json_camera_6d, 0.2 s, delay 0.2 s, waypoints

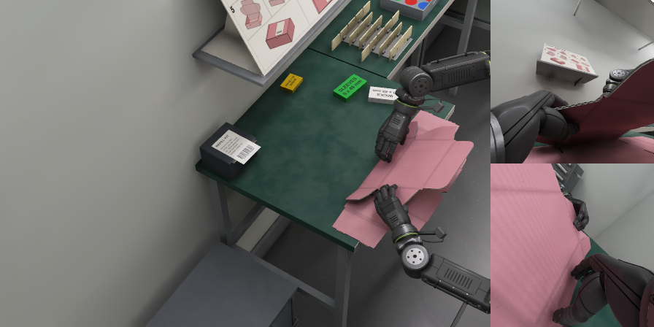R 410 -36 1825, 10 62 78, -62 65 -44, 61, tips 13 3 104, 15 76 105, 3 76 106, -11 77 102, -24 78 91. L 386 72 1705, 21 -50 84, 68 69 24, 0, tips 13 -39 103, 18 -50 105, 3 -54 104, -10 -56 102, -23 -57 92. Base. Camera 2234, -8 -65 -76
{"right": {"position": [0.410, -0.036, 1.825], "rotation": [0.779, 0.442, -0.444, -0.620, 0.651, -0.438], "gripper": 0.061, "thumb": [0.013, 0.003, 0.104], "index": [0.015, 0.076, 0.105], "middle": [0.003, 0.076, 0.106], "ring": [-0.011, 0.077, 0.102], "little": [-0.024, 0.078, 0.091]}, "left": {"position": [0.386, 0.072, 1.705], "rotation": [0.701, -0.523, -0.484, 0.681, 0.693, 0.237], "gripper": 0.000, "thumb": [0.013, -0.039, 0.103], "index": [0.018, -0.050, 0.105], "middle": [0.003, -0.054, 0.104], "ring": [-0.010, -0.056, 0.102], "little": [-0.023, -0.057, 0.092]}, "base": [0.000, 0.000, 0.000]}

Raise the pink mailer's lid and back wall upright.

{"right": {"position": [0.414, -0.022, 1.836], "rotation": [0.785, 0.430, -0.445, -0.608, 0.672, -0.424], "gripper": 0.065, "thumb": [0.013, 0.002, 0.105], "index": [0.026, 0.085, 0.104], "middle": [0.004, 0.076, 0.106], "ring": [-0.011, 0.077, 0.103], "little": [-0.024, 0.078, 0.091]}, "left": {"position": [0.388, 0.078, 1.713], "rotation": [0.694, -0.533, -0.483, 0.687, 0.692, 0.223], "gripper": 0.001, "thumb": [0.014, -0.045, 0.100], "index": [0.017, -0.044, 0.104], "middle": [0.003, -0.051, 0.104], "ring": [-0.011, -0.053, 0.102], "little": [-0.024, -0.054, 0.091]}, "base": [0.000, 0.000, 0.000]}
